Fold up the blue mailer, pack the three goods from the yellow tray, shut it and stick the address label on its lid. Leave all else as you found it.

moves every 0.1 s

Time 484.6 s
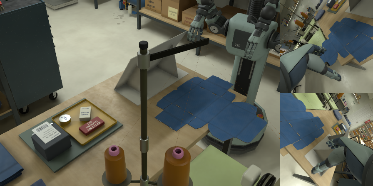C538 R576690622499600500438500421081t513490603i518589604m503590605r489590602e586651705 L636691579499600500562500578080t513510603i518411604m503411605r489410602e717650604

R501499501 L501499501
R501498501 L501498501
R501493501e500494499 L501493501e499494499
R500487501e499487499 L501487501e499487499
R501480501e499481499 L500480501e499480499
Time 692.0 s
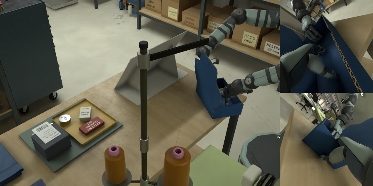C538 R592743573501594465512465407008t512528603i518548604m504549603r490553602e636674647 L600744542497600501544502410078t509506604i517417605m502412604r489416602e655654487

R501507502t500501500i500500501r500500499
R501504502t501500500i500501500m500501500r500501500
Rt501500500
R500493501502501497500t501500499i500500499m500502500r500502500
R499476501506503497500t501499500i500502500m500503500r500502500 L506522495
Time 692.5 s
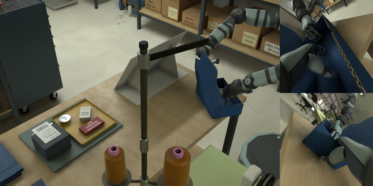C538 R592742574504594467510467406012t512526604i518550604m504551603r489555602e637672648 L599744542498600502543503410079t511507604i518418605m503413604r489416602e655654487

R498463500506507498500t501496500i500504500m500504500r500504500 L506521495i500504501
R498462502504511498500t500499500i500502500m500501500r500501500
R494467510500514498500t500498500i500503501m500502501r500501500 Lt502490502
R490473520495516500500t500499501i500504502m500503502 Lt502489502
R484479532491517501500r500498500 Lt502488502i500505501
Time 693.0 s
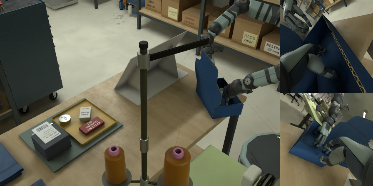C538 R590724578500595469490469405019t512524604i518555605m504555604r489557602e642661657 L599744542498600502543503410078t511506604i518417605m503413604r489416602e655654487

R479483540488516502500t501505499i500499499m499500500r500494500
R470488537487514502500t501502500i500498500m500498500r500499500 Lt502487502
R461494527487512503500t500504500i500496500m500495500r500497500
R454499511486510504500t500502501r500496500 Li500506501
R451502496486509504500t500503500i500495500m500495500 Lm500504501
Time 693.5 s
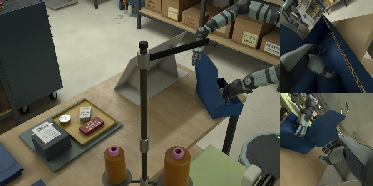C538 R573718593485585450471448420013t513527604i518553605m504552605r489552602e647669665 L599744542498600502543503410078t510506604i518417605m503412604r489416602e655654487

R464502482490506503500t500501500i500498500m500499500r500497500
R484500474495502502500t500499500r500500501
R498498472t500501500i500499500m500499500r500499500e494505489
R503498473499499501500t501508498i500495499m500497499e496504493
R509500480499497501500t500499500i500499500m500499500 Lt502488502i500505501
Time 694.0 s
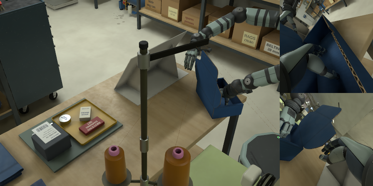C538 R564717582480579442469439427006t513530604i518549605m504549605r489550602e641676656 L599744542498600502543503410078t510506604i518417605m503413604r489416602e655654487

R516502490499496500500t499500500i500499500
R520503501499497500500t500505499i500497499m500498500 Lt502489502
R520505506499499500500t501513495i499493497m500496498
R519504505498501501500t500498501i500502501m500500501
R520502499498502501500m500502501
